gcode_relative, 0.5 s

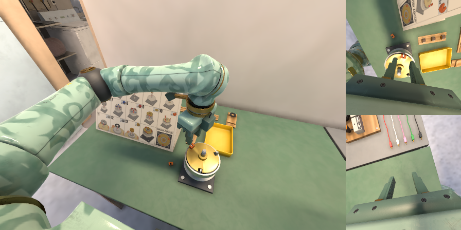R 367 -458 182, 1 -42 -91, -100 2 -2, 46. L 405 53 182, 1 1 -100, 91 -42 1, 33. Base. Camera 149 28 522, 67 25 -70, 35 -94 0

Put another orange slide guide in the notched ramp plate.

T2 G91 G1 X-5.2 Y24.3 Z-4.7 A7.3 B-1.1 C41.7 S32.8
